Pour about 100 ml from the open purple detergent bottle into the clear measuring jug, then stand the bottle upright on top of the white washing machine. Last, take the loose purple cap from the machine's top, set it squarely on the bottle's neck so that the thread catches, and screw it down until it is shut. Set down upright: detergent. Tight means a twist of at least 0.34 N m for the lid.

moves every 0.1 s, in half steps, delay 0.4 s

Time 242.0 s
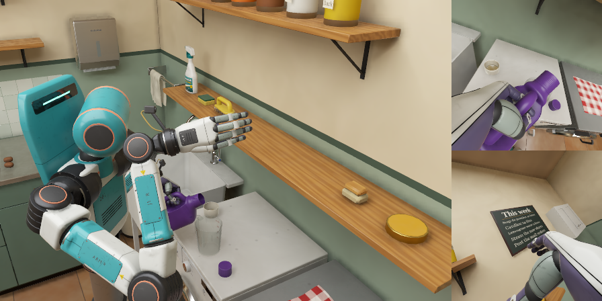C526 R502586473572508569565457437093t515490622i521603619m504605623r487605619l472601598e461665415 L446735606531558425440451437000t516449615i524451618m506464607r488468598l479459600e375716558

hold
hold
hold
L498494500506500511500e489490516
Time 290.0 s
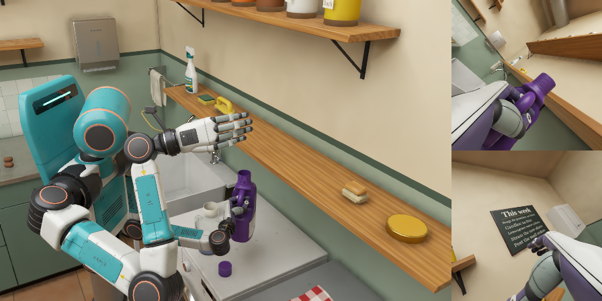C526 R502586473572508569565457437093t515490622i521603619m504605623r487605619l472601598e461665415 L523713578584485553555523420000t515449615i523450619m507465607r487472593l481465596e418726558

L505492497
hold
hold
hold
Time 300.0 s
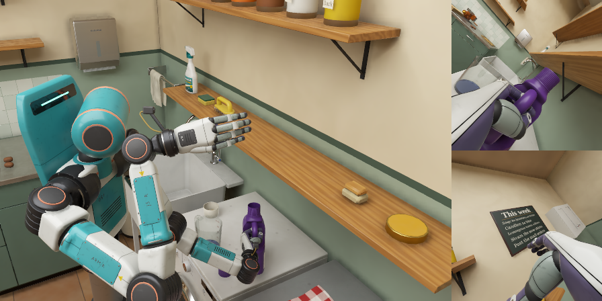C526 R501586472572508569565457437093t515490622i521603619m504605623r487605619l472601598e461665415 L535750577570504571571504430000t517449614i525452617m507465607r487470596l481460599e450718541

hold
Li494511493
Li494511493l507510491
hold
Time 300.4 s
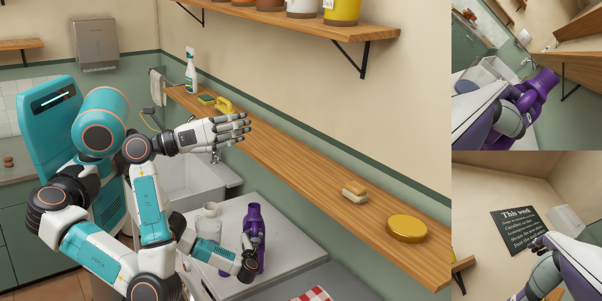C526 R501586472572508569565457437093t515490622i521603619m504605623r487605619l472601598e461665415 L535750577570504571571503430000t516449614i525452617m507465607r488470596l481460599e450718541

Li493512493
Lm504508487
hold
Ll506510491
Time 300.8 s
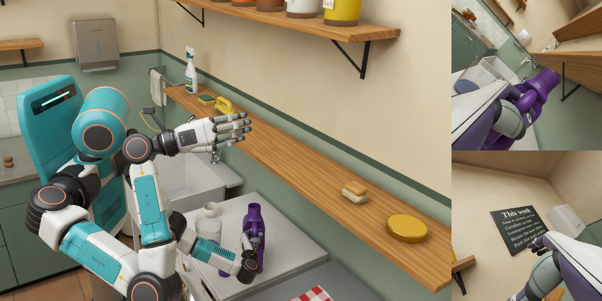C526 R501586472572508569565457437093t515490622i521603619m504605623r487605619l472601598e461665415 L535751578570504571571504430000t516449614i524453617m507466607r488470596l481459599e451718541

Lt498493498m502506491r499504495l504508493
L497516504t499520508i497491504m497467517r499460525l492474508
L500516502492500501500t499523507i492473506m498458517r498454525l492466508
L504512499t499527507i490467505m499451516r495447520l495457503
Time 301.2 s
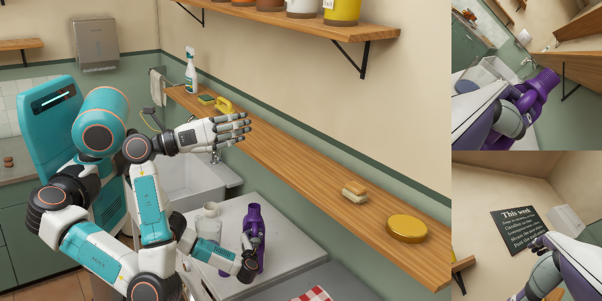C526 R501586472572508569565457437093t515490622i521603619m504605623r487605619l472601598e461665415 L535751577570504571571504430000t516449614i525453617m507466607r488470596l481460599e450718541

L505506497t500530507i489465502m503445509r498481503l499468497
L503506494t499518502i488470497m504460499r499485499l502472491
L503504492498500502500i496485498m503472497r501497499l499491497
L501504492i504503500m501496500r501500499l499503502
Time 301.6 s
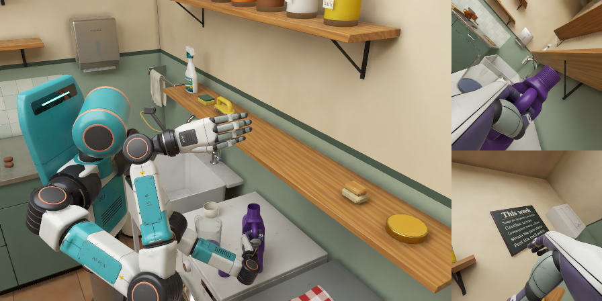C526 R502586472572508569565457437093t515490622i521603619m504605623r487605619l472601598e461665415 L536752576570506571571502430000t516457618i522441622m504444619r488436619l476436607e451718541

L501504492498500502500i506512502m500512501r501504500l499510504
L503502492i505512501m499515501l499508503
L506500491498500500500i502506500m499514500r500505500l499505502
L506500487i501506500r500505500l500504501
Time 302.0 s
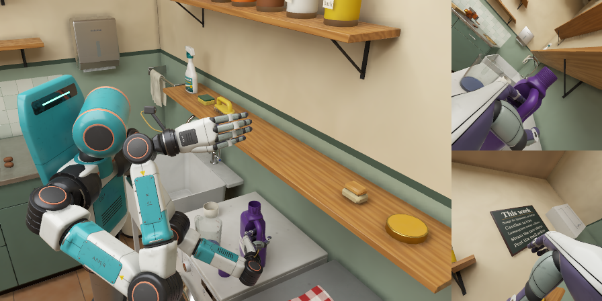C526 R502586473572508569565457437093t515490622i521603619m504605623r487605619l472601598e461665415 L538752575570507571571501430060t515481622i515407621m504404622r487417620l474407602e453717539

L506500487498500500500i501506500r500505500l500503501
L504500487r500505500e512494502
L504500488i501505500m500503500r500505499e511496506
Lm500503500r500505499e508498503
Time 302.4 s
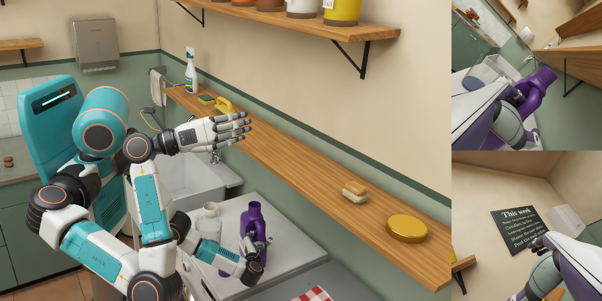C526 R502586473572508569565457437093t515490622i521603619m504605623r487605619l472601598e461665415 L538753574570508571572501430049t514482622i520418623m504419623r487418620l472417606e455716538

Li501505500m499502499
L501500496
hold
hold
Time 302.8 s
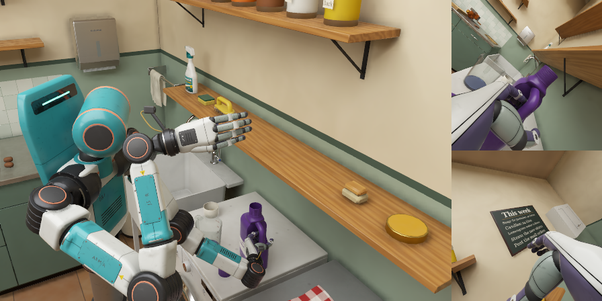C526 R502586473572508569565457437093t515490622i521603619m504605623r487605619l472601598e461665415 L539753572570508571572500430046t514482622i521422623m504422623r488421619l472420607e457715538

Li499502499m501500500
hold
Li499501499r500502500
hold
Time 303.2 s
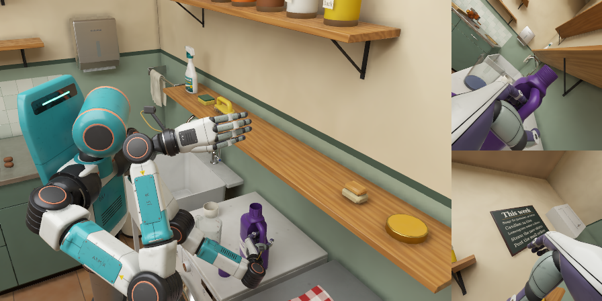C526 R502586473572508569565457437093t515490622i521603619m504605623r487605619l472601598e461665415 L539753572570508571572500430044t514482622i522423623m503422623r488422619l472420607e457714538

Li500501500
hold
hold
Li500502501
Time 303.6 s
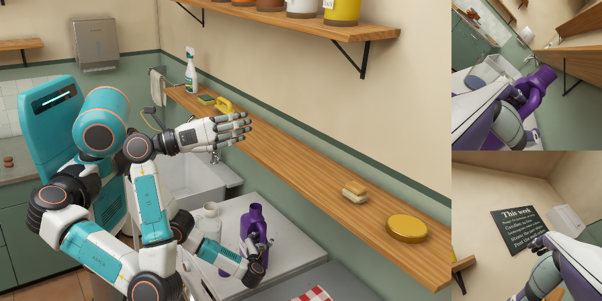C526 R502586473572508569565457437093t515490622i521603619m504605623r487605619l472601598e461665415 L539753572570508571572500430045t514482622i521423622m504422623r488422619l472420607e457714538

hold
hold
Lm499500500
hold
